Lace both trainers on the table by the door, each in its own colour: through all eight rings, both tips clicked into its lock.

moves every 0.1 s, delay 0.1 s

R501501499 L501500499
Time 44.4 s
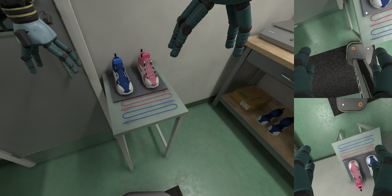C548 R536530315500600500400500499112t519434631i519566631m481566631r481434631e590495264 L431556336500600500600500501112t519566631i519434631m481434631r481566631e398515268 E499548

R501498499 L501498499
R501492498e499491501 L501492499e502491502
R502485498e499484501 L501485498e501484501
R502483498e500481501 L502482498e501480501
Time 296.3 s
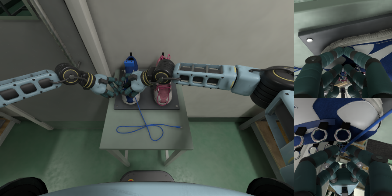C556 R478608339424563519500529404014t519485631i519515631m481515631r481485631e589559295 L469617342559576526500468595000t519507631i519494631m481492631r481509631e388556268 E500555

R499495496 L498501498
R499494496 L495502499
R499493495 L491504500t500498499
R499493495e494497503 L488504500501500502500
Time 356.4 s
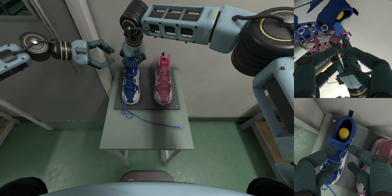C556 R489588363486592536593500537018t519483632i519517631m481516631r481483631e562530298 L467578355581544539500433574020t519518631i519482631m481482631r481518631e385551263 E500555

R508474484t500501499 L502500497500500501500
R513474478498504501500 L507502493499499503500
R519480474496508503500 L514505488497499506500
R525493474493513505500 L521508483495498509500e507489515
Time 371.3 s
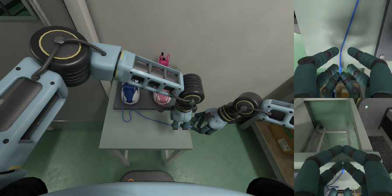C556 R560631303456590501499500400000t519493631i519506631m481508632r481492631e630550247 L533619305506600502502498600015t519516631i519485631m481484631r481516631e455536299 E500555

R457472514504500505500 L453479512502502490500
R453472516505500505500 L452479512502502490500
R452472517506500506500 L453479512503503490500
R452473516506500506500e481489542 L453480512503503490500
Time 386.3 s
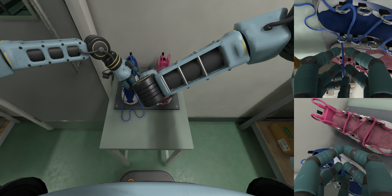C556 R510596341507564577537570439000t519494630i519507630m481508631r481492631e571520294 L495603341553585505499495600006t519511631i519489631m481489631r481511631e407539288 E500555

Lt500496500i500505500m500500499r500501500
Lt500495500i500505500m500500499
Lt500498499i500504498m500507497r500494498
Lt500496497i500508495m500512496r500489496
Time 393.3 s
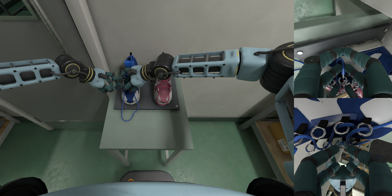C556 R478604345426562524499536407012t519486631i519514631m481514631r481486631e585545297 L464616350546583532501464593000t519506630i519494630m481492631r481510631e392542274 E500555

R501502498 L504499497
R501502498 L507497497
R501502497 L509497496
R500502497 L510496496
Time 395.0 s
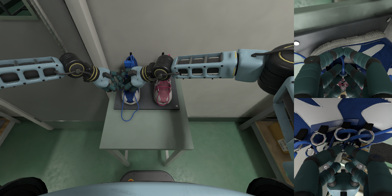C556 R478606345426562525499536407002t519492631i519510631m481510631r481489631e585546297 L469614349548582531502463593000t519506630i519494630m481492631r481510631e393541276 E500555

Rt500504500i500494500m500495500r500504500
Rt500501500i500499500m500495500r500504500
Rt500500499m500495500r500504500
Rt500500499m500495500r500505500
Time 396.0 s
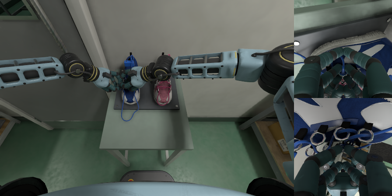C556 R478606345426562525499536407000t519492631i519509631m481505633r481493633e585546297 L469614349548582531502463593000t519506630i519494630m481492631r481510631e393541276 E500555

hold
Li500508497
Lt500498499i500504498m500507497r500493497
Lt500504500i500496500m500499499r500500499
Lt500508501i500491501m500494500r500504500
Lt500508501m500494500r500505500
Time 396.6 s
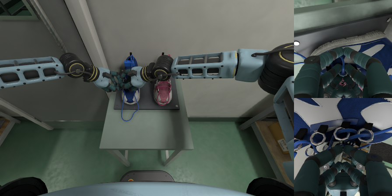C556 R478606345426562525499536407000t519492631i519508631m481505632r481493632e585546297 L469614349548582531502463593000t519508630i519493630m481490631r481511631e393541276 E500555

Lm500494500r500505500
Lm500494500r500502500
Lm500494501
Li500499500
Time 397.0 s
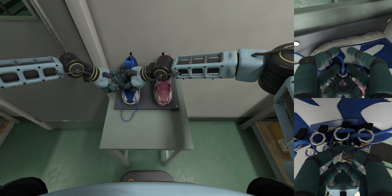C556 R478606345426562525499536407000t519492631i519508631m481505632r481493632e585546297 L469614349548582531502463593013t519515631i519486631m481487630r481515631e393541276 E500555

hold
hold
L499499497
R501500496 L496497497m500498501
R503499496 L492495496
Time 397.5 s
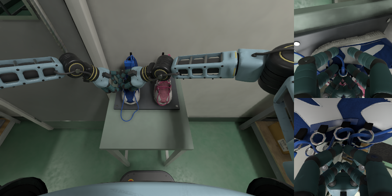C556 R478606345426562525499536407000t519492631i519508631m481505632r481493632e585546297 L469613348548582531502463593014t519515631i519485631m481483631r481515631e393541275 E500555

R506497495 L489494496500501499500m500501500
R510496494 L487492495500501496500m500502500
R513495493502499499500 L486490494500502493500m500503500
R516494492508497498500 L486488494499502489500
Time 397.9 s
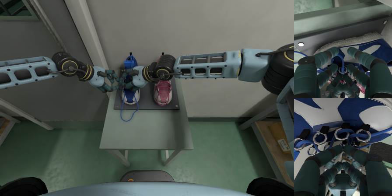C556 R481605345426562525499537407000t519492631i519508631m481505632r481493632e588545296 L464611348552580531502463593014t519515631i519485631m481484631r481515631e389543271 E500555

R517493489514494496500 L488488494499503486500
R516494488518492495500 L491488495499503485500
R515496487519492494500 L494488496499503484500
R513497488520492494500 L499490496499503484500
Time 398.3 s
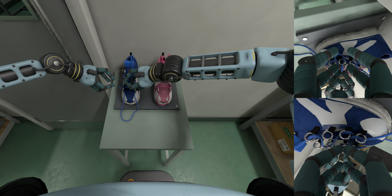C556 R487602343427561531509553416000t519493631i519508631m481505632r481493632e594542294 L461606346566570527499464593014t519515631i519485631m481485632r481515631e386547265 E500555

R513497488521492494500e510501495 L504491497499503483500
R513496489521491494500e512503494 L509493496499503483500
R513496490521491495500e511503494 L511494497499504483500
R510496492520490496500e509505495 L513494497499504484500
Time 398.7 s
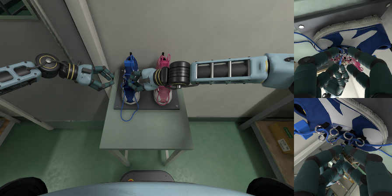C556 R492600341427557539521572434000t519493631i519508631m481505632r481493632e600544290 L463603346580556524496466594014t519515631i519485631m481485632r481515631e385551264 E500555

R507498494520489496500e505505497 L513494497500503484500
R503499496519488497500e500504500 L513494497499503483500
R500500497519487498500 L513494497499503483500
R498500498519486498500 L514494497499503483500
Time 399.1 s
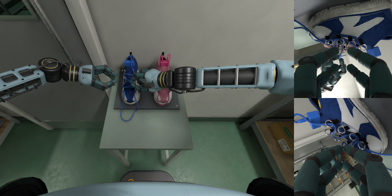C556 R493599340424550541532584456000t519493631i519508631m481505632r481493632e603547288 L468600345590539520493469595014t519515631i519485631m481485632r481515631e386556265 E500555

R496501499518486499500 L514495497499503483500
R495500499518485499500 L514495497499503483500
R495501499518485499500 L514495497499503484500
R495501499518485499500 L514494497499503484500
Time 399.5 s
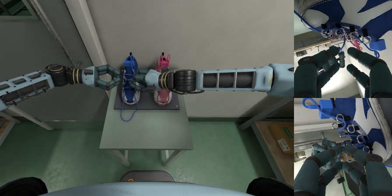C556 R491598340418543538539590483000t519493631i519508631m481505632r481493632e603548288 L473598345597520515491472595014t519515631i519485631m481485632r481515631e388561267 E500555

R495501500517486499500 L514494497500503484500
R496500500515487499500 L512495497500503485500
R497500500513490500500 L511497497500502488500
R498500499508494500500 L509499497499501493500
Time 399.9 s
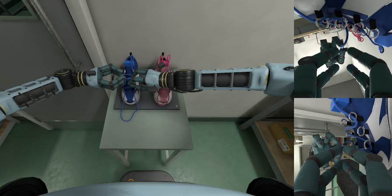C556 R490598341413537532541591506000t519493631i519508631m481505632r481493632e602548289 L477596344599503512489474596014t519515631i519485631m481485632r481515631e391567270 E500555

L509500498
L509500499500500499500
L509500499
L508501499
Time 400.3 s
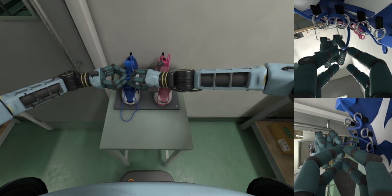C556 R489598341412536531541591510000t519493631i519508631m481505632r481493632e602549289 L480595344599500511489475596014t519515631i519485631m481485632r481515631e392568270 E500555

L507501499
R500501498
hold
hold
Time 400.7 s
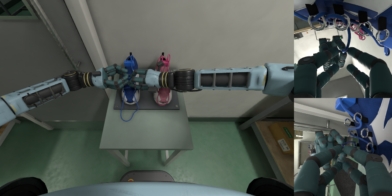C556 R489598341412536531541591510000t519493631i519508631m481505632r481493632e602549289 L482596345599500512489475596014t519515631i519485631m481485632r481515631e393569271 E500555

hold
L501500498500501500500t500495500i500505500m500506500r500495500
hold
Lt500495500i500505500m500506500r500495500
Lt500495500i500505500m500506500r500495500
Lt500497500i500506500m500506500r500495500
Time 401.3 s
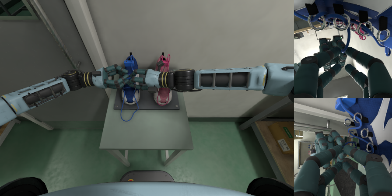C556 R489598341412536531541591510000t519493631i519508631m481505632r481493632e602549289 L482596345599500511490475596006t519511631i519489631m481490632r481511631e393569272 E500555

Lt500500499i500501500r500495500
Lt500497498i500504498m500503498r500498499
Lt500493497i500508496m500507496r500494497
Lt500491497i500512495m500510494r500491495
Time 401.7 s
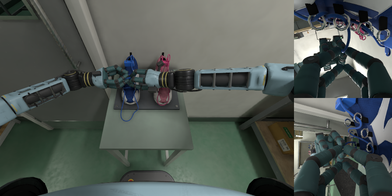C556 R489598341412536531541591510000t519493631i519508631m481505632r481493632e602549289 L482596345599500511490475596004t519510631i519490632m481494632r481508631e394569272 E500555

Rt500503499i500495498m500493497r500506497
Rt500501499i500498499m500498499r500502499
Rt500499500i500501500m500501500r500499500 Lm500509496
Rt500497500i500503500m500503500r500497500
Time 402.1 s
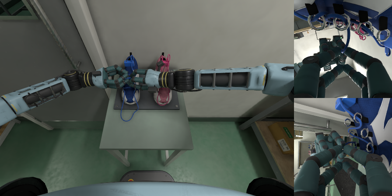C556 R489598341412536531541591510002t519491631i519509632m481506633r481492632e602549289 L482596345599500511490475596002t519509631i519490632m481495631r481507630e394569272 E500555

Rt500495500i500505500m500505500r500495500
Rt500493500i500507500m500509499r500493499
Rt500496500i500504500r500495499
Ri500501500m500505499
Rr500500499
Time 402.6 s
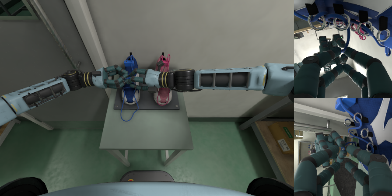C556 R489598341412536531541591510013t519485631i519515632m481513632r481486632e602549289 L482596345599500511490475596002t519509631i519490632m481495631r481507630e394569272 E500555

hold
R501501498
R503499498
R507498498m500499500 L500500499501500501500
R511497500497503500500 L500499499502499503500
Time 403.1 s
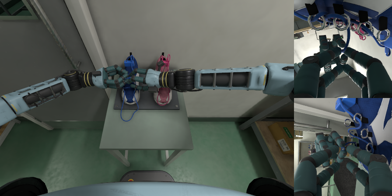C556 R490598341412536531541591510012t519485631i519514631m481515631r481486631e602548289 L482596345599500511490475596002t519509631i519490632m481495631r481507630e394569272 E500555

R514498502494506500500 L501499500503498506500
R513500504489510501500 L501499500505497509500
R510502506486513501500 L501500501506496512500
R508504506485515501500 L501500502507495513500
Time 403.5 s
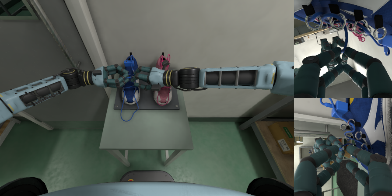C556 R495597343415539536540591496012t519485631i519514631m481514631r481486631e604546288 L482595346599509514489469594002t519509631i519490632m481495631r481507630e392566271 E500555

R506504507485516500500e493501505 L501500501507495514500
R506505506484516500500e493502505 L501499501508495514500e502492506
R506505506484516500500e492501506 L501499501508495514500e503496507
R507506506484516501500 L501500502508495514500e502487508
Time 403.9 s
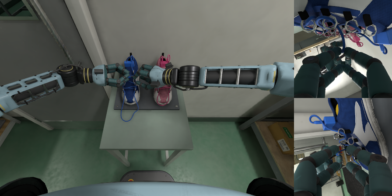C556 R497599347423546543537588471012t519485631i519514631m481514631r481486631e605548287 L482596347595524521490459590002t519509631i519490632m481495631r481507630e390562270 E500555

R506505507484516501500 L501500502507495514500
R506504507485516501500 L501500502507495514500
R506505507485515500500 L502501501507495514500
R506505506485515500500 L502501501507495514500
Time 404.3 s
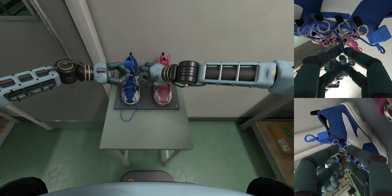C556 R500600351431554548528581449012t519485631i519514631m481514631r481486631e604548288 L482596348588537529492449586002t519509631i519490632m481495631r481507630e389555270 E500555

R506505507484516500500 L502502501507495514500
R505505506485517500500e484494510 L502505500507496513500e507489511
R502507505485517499500e487495507 L502508500506496511500e509485514
R498511502487517497500e478499513 L502510499505497509500e510489513
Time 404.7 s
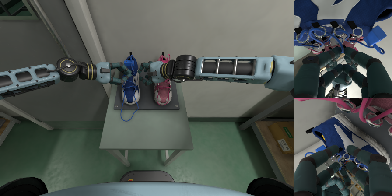C556 R501601354439562549518571432012t519485631i519514631m481514631r481486631e601547289 L483597349581546537496442582002t519509631i519490632m481495631r481507630e389550271 E500555

R495514499488517496500e474502514 L502511499503498506500e510492514
R494515497490515495500 L502512498502499505500e509500513
R494512497492512495500 L502509498501499503500e510502512
R496508497495508497500 L502506497501499502500
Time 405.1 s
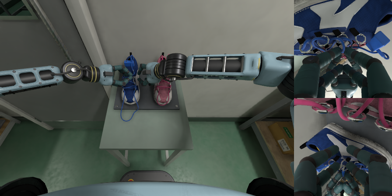C556 R500606354453573550505559420012t519485631i519514631m481514631r481486631e594546294 L483602350576550541498439579002t519509631i519490632m481495631r481507630e391546273 E500555

hold
hold
hold
hold
hold
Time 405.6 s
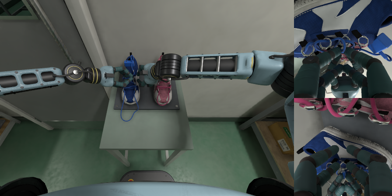C556 R499607354456574550503557418012t519485631i519514631m481514631r481486631e592546295 L483603349576550541498439579002t519509631i519490632m481495631r481507630e391545273 E500555

R500502498 L501500499500500501500
R500503499500499501500 L503500499500500502500
R499504500500498503500 L506500500
R499505501500497504500 L510501500
R499506501500497504500 L512502500
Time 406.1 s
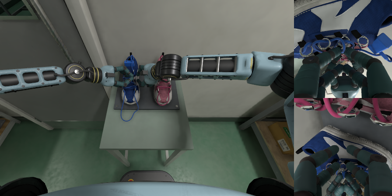C556 R499608355453573550503557418012t519485631i519514631m481514631r481486631e593547294 L485603350575552541499439579002t519509631i519490632m481495631r481507630e392544275 E500555

R499506500500497504500 L513502499
R499505500500497504500 L511502499
R499504499500498503500 L509501499
R499503498 L506501498
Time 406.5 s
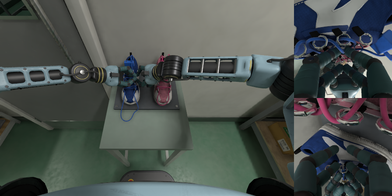C556 R498610356448571548503558418012t519485631i519514631m481514631r481486631e593549294 L488604351575552541499439579002t519509631i519490632m481495631r481507630e395543278 E500555

hold
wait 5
R500502496
hold
hold
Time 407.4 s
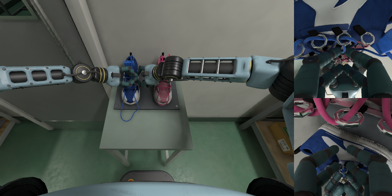C556 R498610356448570548503558418012t519485631i519514631m481514631r481486631e593550294 L489604351575552541499439579002t519509631i519490632m481495631r481507630e395542279 E500555

hold
R500500497t500505500i500494500m500494500r500504500
R500500497500499500500
Rt500505500i500494500m500494500r500504500
R500501498t500505500i500494500m500494500r500504501
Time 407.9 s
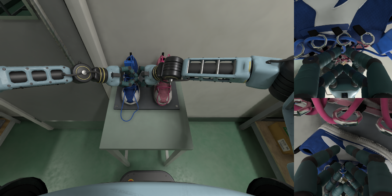C556 R498610355447570547503558418004t519489631i519510631m481509631r481489631e593549294 L489604351575552541499439579002t519509631i519490632m481495631r481507630e395542279 E500555

Rt500505500r500504500
Rt500503500i500498499m500498499r500501500
Rt500502498i500495497m500494497r500505497
hold
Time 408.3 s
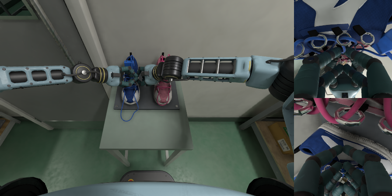C556 R498610356447570547504558418000t519493632i519507632m481507632r481490632e593549294 L489604351575552541499439579002t519509631i519490632m481495631r481507630e395542279 E500555

hold
Rt500502499r500504498
Rt500500499i500499499m500498498r500502499
Rt500496500i500504500m500503499r500498500
Rt500494501i500508501m500507500r500496501
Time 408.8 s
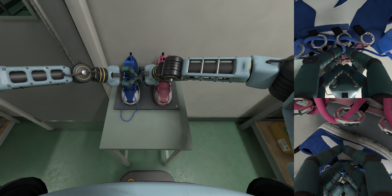C556 R498610356447570547504558418000t519492630i519506630m481507631r481491631e593549294 L489604351575552541499439579002t519509631i519490632m481495631r481507630e395542279 E500555

Rm500507500r500495500
hold
Ri500503500r500498500
Rt500499500m500501500
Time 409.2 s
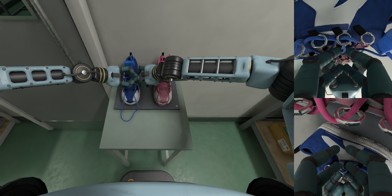C556 R498610356447570547504558418010t519487631i519513631m481514631r481486631e593549294 L489604351575552541499439579002t519509631i519490632m481495631r481507630e395542279 E500555

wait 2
Rt500505500i500495500m500495500r500505500
R500502497500499499500
Rt500505500i500495500m500495500r500505500
Rt500505500i500494500m500495500r500505500
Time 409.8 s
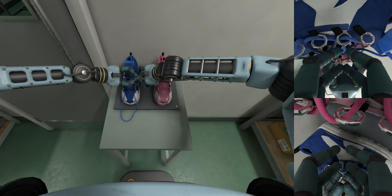C556 R498610356447571547504558418004t519490631i519510631m481511631r481489631e593549294 L489604351575552541499439579002t519509631i519490632m481495631r481507630e395542279 E500555

Rt500505500i500495500m500495500r500505500
Ri500495500m500495500r500501500
Rt500502499i500496498m500496498r500505498
Rt500502498i500495497m500496497r500506497
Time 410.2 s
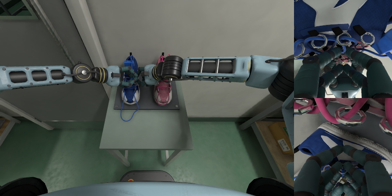C556 R498610356447571547505558418000t519494632i519507632m481508632r481491632e593549294 L489604351575552541499439579002t519508631i519490632m481495631r481507630e395542279 E500555

Rr500506497
Rm500496498
Lt500496498i500508496m500504497r500496497
Lt500502499i500500498m500496499r500503499
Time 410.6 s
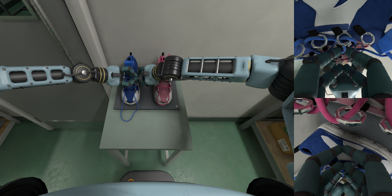C556 R498610356447571547505558418000t519493631i519506631m481508631r481492631e593549294 L489604351575552541499439579002t519508631i519490632m481495631r481507630e395542279 E500555

Lt500506500i500496499m500491500r500507500
Lt500506500i500495500m500491501r500507501
Li500495500
Li500497500r500503501
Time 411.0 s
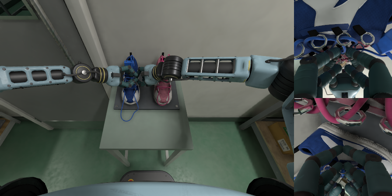C556 R498610356447571547505558418000t519493631i519506631m481508631r481492631e593549294 L489604351575552541499439579012t519514631i519486631m481487631r481513630e395542279 E500555

Li500499500
hold
Rt500502499i500497498 L502497496
R501501498 L502495494
R504502498 L503492492
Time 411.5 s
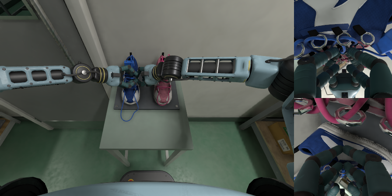C556 R498610356447571547505558418000t519493631i519506631m481508631r481492631e593549294 L489604351575552541499439579015t519515631i519485631m481486631r481514631e395542278 E500555

R507502499 L503490491499500501500
R511503499501501499500 L504489492495499503500
R514502499501501497500 L503489494490498505500
R515497497504503492500 L503491497487498506500
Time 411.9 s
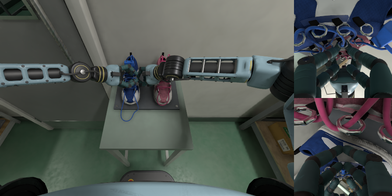C556 R499610356447571547505558419000t519494630i519507630m481508631r481492631e594549294 L489601349575553540499440580015t519515631i519485631m481485631r481515631e396537278 E500555

R514490495506504487500 L502493500486497507500
R512484494509506483500 L500495501485497508500
R510482494509506481500 L500495502485497508500
R508481493510507480500e479479508 L500496502485497507500
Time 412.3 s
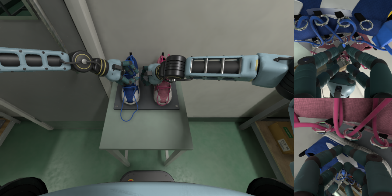C556 R505607356462574555510563423000t519494630i519507630m481508631r481492631e594545294 L489598349568566532500457590015t519515631i519485631m481485631r481515631e402527281 E500555

R506480493510506480500 L500497503485497507500
R504480492510506479500 L500498502485497507500
R503479492510505479500 L500497502485498507500
R501479491511505479500 L500497503485498507500
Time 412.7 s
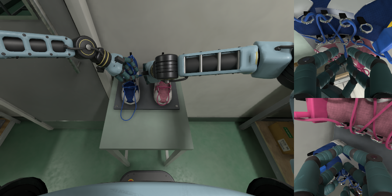C556 R508601354481574565519568429000t519494630i519507630m481508631r481492631e589538295 L489597350562575522500472596015t519515631i519485631m481485631r481515631e407524283 E500555

R500479491511504480500 L500497503485497507500
R499482492510504482500 L500498502487497506500e522510518
R499486493508503486500 L501498501490498505500
R499491495505502491500 L504500499494499503500
